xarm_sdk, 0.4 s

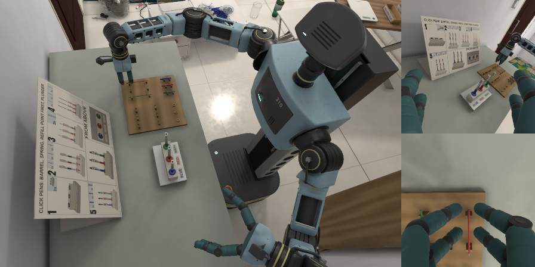R 586 -333 58, 0 1 -100, -1 -100 -1, 14, tips 18 -15 131, 19 15 131, -19 15 131, -19 -15 131. L 434 321 307, 61 -73 -30, -66 -68 32, 112, tips 19 66 131, 19 -66 131, -19 -66 131, -19 66 131. Base. Camera 556 362 875, -23 -41 -88, -96 27 12
right.set_servo_cartesian([585.9, -332.6, 57.5, -179.6, 0.0, -0.4])
right.set_gripper_position(107)
right.move_thumb(18.4, -15.1, 131.2)
right.move_index(18.6, 15.2, 131.3)
right.move_middle(-18.6, 15.3, 131.1)
right.move_ring(-18.6, -15.3, 131.1)
left.set_servo_cartesian([433.6, 320.7, 306.6, 133.3, -64.1, -0.4])
left.set_gripper_position(850)
left.move_thumb(18.6, 66.1, 131.0)
left.move_index(18.6, -66.1, 131.0)
left.move_middle(-18.6, -66.1, 131.0)
left.move_ring(-18.6, 66.1, 131.0)
base.move(0.0, 0.0, 0.0)

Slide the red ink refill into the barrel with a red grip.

right.set_servo_cartesian([585.6, -333.4, 41.5, -179.7, 0.0, -0.3])
right.set_gripper_position(106)
right.move_thumb(18.4, -14.3, 131.4)
right.move_index(18.6, 14.9, 131.4)
right.move_middle(-18.6, 15.7, 131.1)
right.move_ring(-18.6, -15.7, 131.1)
left.set_servo_cartesian([433.5, 320.8, 306.6, 133.3, -64.1, -0.4])
